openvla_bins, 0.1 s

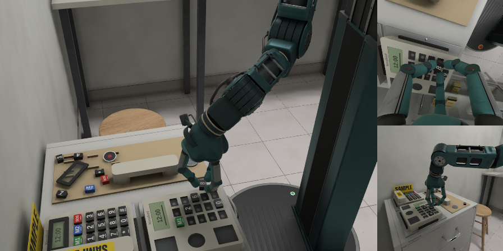R 35 129 873, 0 81 59, 100 1 -1, 19, tips 0 -17 152, 16 9 152, -16 9 152. Base. Camera 696, 0 -81 -58

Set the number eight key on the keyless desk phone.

130 136 124 128 117 121 8 128 128 128 128 128 128 128 128 128 128 128 128
